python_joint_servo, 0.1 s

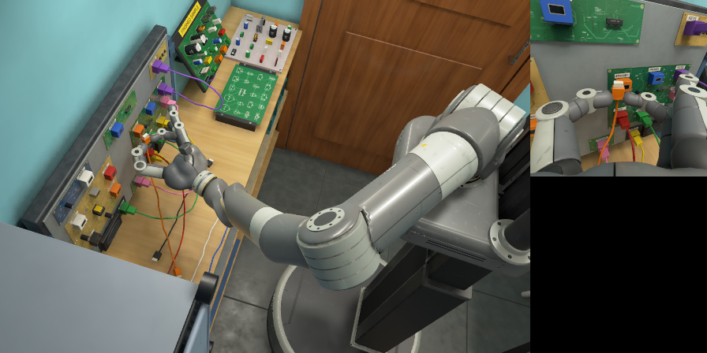R joints -63 87 -43 106 83 -61 131, 731 74 1077, 95 -32 0, -32 -95 0, 13, tips 0 -21 157, 30 101 175, 0 16 160, -30 95 176. Torso joints 988. Base. Camera 342 651 1946, 8 -56 -83, -95 -31 11
arm.servo_j([-1.107, 1.525, -0.752, 1.853, 1.442, -1.064, 2.295])
arm.gripper.move(0.013)
arm.move_thumb(0.000, -0.021, 0.157)
arm.move_index(0.030, 0.101, 0.175)
arm.move_middle(0.000, 0.016, 0.160)
arm.move_ring(-0.030, 0.095, 0.176)
torso.move(0.988)
base.move(0.000, 0.000, 0.000)

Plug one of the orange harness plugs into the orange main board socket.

arm.servo_j([-1.099, 1.530, -0.753, 1.838, 1.459, -1.060, 2.272])
arm.gripper.move(0.000)
arm.move_thumb(0.000, -0.016, 0.156)
arm.move_index(0.030, 0.107, 0.170)
arm.move_middle(0.000, 0.009, 0.157)
